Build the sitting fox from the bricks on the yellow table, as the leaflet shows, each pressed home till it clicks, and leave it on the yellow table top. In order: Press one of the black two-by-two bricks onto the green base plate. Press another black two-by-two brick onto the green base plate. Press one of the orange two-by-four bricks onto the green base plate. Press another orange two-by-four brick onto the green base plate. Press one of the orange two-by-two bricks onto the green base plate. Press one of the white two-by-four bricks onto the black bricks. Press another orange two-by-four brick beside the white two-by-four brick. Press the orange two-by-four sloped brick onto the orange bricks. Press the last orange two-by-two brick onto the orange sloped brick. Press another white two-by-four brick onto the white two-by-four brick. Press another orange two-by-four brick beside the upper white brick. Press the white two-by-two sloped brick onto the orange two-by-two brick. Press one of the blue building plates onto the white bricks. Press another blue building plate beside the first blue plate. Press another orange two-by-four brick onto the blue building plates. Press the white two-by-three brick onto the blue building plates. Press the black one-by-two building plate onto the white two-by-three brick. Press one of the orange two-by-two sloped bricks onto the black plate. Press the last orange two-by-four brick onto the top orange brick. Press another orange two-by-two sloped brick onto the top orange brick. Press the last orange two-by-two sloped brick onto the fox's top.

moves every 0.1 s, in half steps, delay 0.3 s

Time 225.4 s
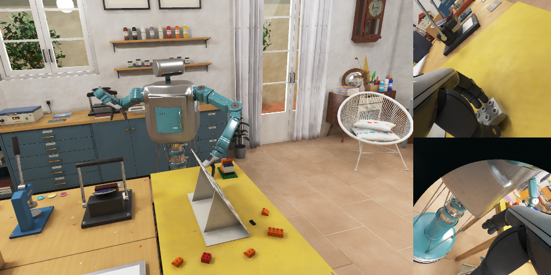C519 R331618720500600500599500488096t515488623i521606624m504606625e323603778 L498685601501600500587499549036t515479625i522428626m504427626e546599665

L500496500t500501500i500502499m500506500
L493476503500498500500t500498500i499504499m500501500e507478500
L481454507500494500500t501491498i499507498m500501499e513462501
L461454516500486500500t501484497i499510498m500502499e510452495
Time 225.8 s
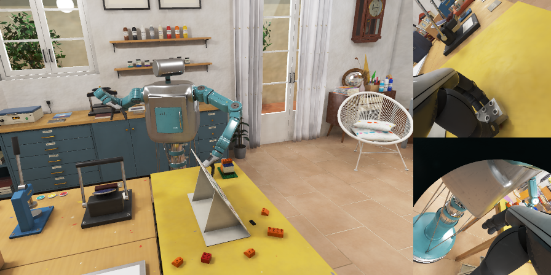C519 R331618721500600500599500488096t515488623i521606624m504606625e323603778 L498685601501600500587499549029t515477625i522433627m504432626e546599665

L440468526500480500500t502482495i500511497m500504498
L430474531500478500500t502483496i500512497e499474490
L424474532502476501500m500505498e498504499
L424476532502474501500i499513496e495530504
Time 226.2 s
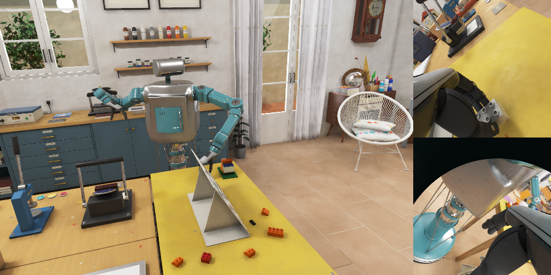C519 R331618721500600500599500488096t515488623i521606624m504606625e323603779 L492677603501600500583499555027t515476625i521434626m504433626e548590664

L419476533500470500500e488540500
L407472537499468502500
L396466540499464502500
L392466542499462502500
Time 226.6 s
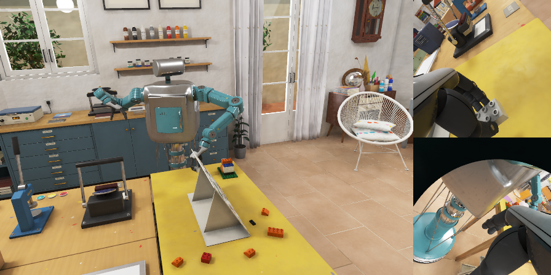C519 R331618721500600500599500488096t515488623i521606624m504606625e323603778 L474671611501600501571499571027t515475625i522435626m504433625e547594664

L392466542499462502500
L391466544500464500500
L391468544500464500500e384538447
L392468545500464500500e371532453
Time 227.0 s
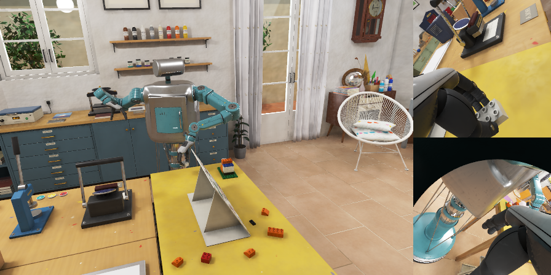C519 R331618721500600500599500488096t515488623i521606624m504606625e323603778 L454665619500600500553500585027t515476625i522435626m504433625e535604656

L405474541498468499500e374522464
L428490530499476497500e400512478
L456502520501484498500e435508489
L480504509
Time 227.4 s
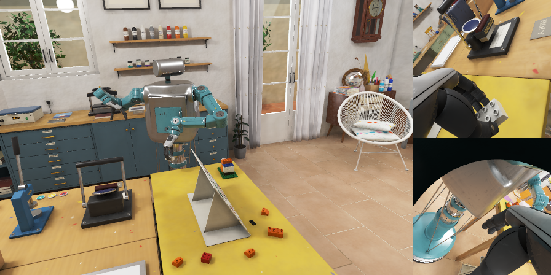C519 R331618720500600500599500488096t515488623i521606624m504606625e323603778 L432658628499600500530500596027t515476625i522435626m504433625e510611647

L496502502500498500500
hold
hold
hold
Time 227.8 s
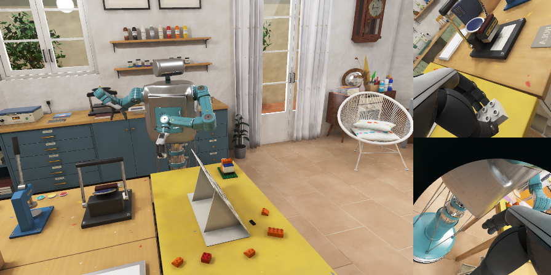C519 R331618720500600500599500488096t515488623i521606624m504606625e323603778 L424658632500600501520499598027t515476625i522435626m504433625e501612645

B499503498
B497508494
B494516489
B492523484
B489530479
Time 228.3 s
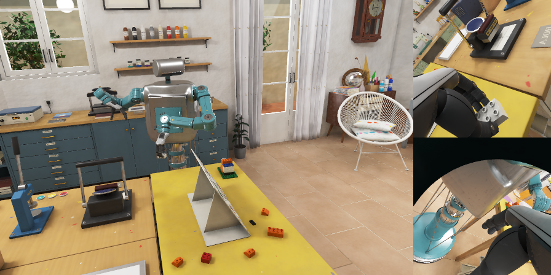C519 R332618721500600500599500487096t515488623i521606624m504606625e325603780 L424658632500600500520500598027t515476625i522435626m504433625e502612645

B487536474
B485542470
B483548467
B481553463
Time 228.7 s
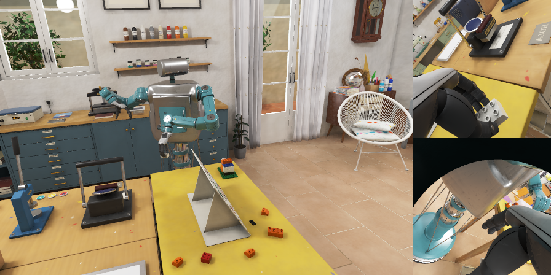C519 R343618729500600500598500482096t515488623i521606624m504606625e341603789 L430658635500600500526500597027t515476625i522435626m504433625e510612644

B480557460
B480560458
L500500500 B479563456
B478565454
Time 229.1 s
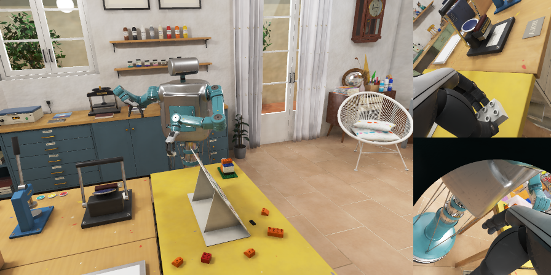C519 R365618743500600499596500472096t515488623i521606624m504606625e372603804 L442658640500600500536500593027t515476625i522435626m504433625e523612641

B477567453
B477567453
B478567454
B478565454
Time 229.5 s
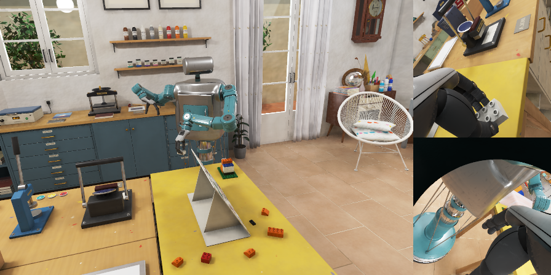C519 R397618758500600499591500459096t515488623i521606624m504606625e412603817 L458658645500600500548500588027t515476625i522435626m504433625e539612634

B478564455
B479561457
B481558460
B482553463
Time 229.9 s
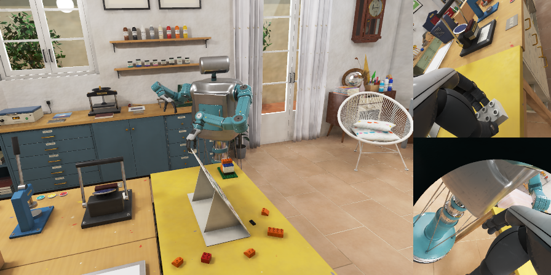C519 R431618768500600499584500446096t515488623i521606624m504606625e454603824 L476658648500600500560500580027t515476625i522435626m504433625e554612626

B483548466
B484543469
B486538473
B489532478
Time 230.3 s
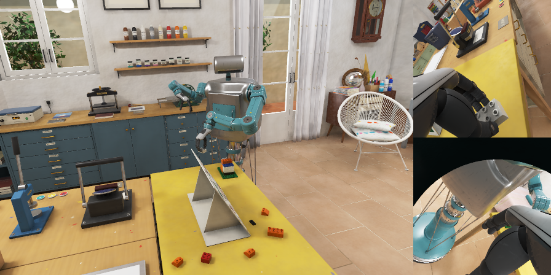C519 R461618772500600499577500436096t515488623i521606624m504606625e489603826 L491658647500600500569500572027t515476625i522435626m504433625e565612617

B491525483
B493517487
B496510492
B498505496
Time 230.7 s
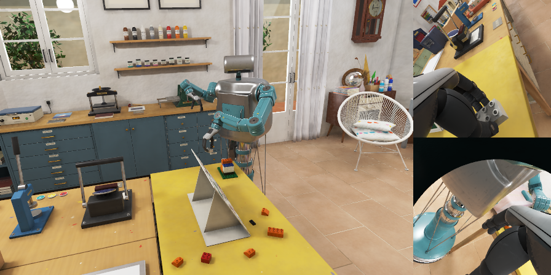C519 R480618773500600500572500431096t515488623i521606624m504606625e510603824 L501658647500600500575500566027t515476625i522435626m504433625e572612611

B499510494
B498523485
B497539474
B497550467
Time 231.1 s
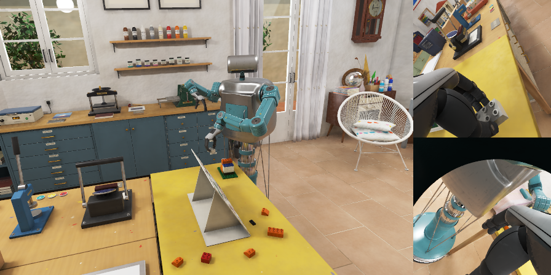C519 R485618774500600500570500429096t515488623i521606624m504606625e516603824 L503658647500600500576500565027t515476625i522435626m504433625e573612609

B497556463
B496556462
B496552465
B497543471
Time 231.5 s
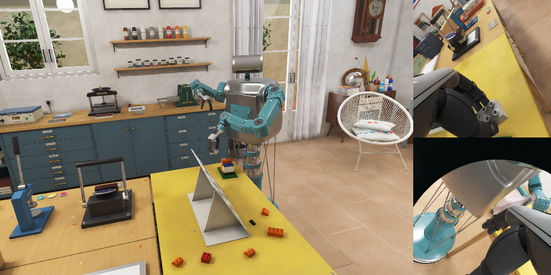C519 R503618769500600499564500424096t515488623i521606624m504606625e540603815 L511658641500600500581500558027t515476625i522435626m504433625e577612596

B498530480
B499514490
B501506495
B502511492
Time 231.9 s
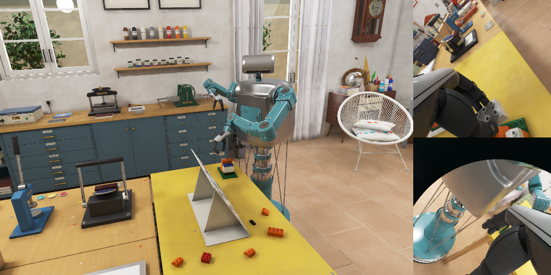C519 R524618761499600500557500418096t515488623i521606624m504606625e564603805 L519658633500600500587500550027t515476625i522435626m504433625e581612583

B502524484
B503537476
B504548470
B506555464
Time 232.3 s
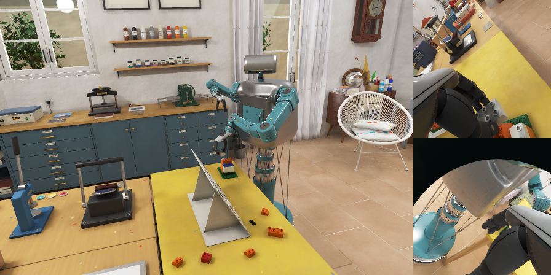C519 R528618759500600499554499416096t515488623i521606624m504606625e570603801 L519658631500600500588500547027t515476625i522435626m504433625e580612579

B507560460
B507563458
B507564458
B507562459
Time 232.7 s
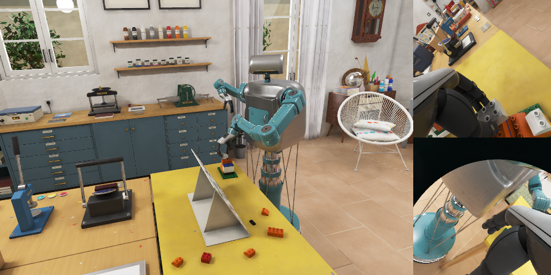C519 R545618747500600499546500411096t515488623i521606624m504606625e592603783 L524658620500600500592500539027t515476625i522435626m504433625e579612561

B507558462
B506552466
B504544471
B503534477
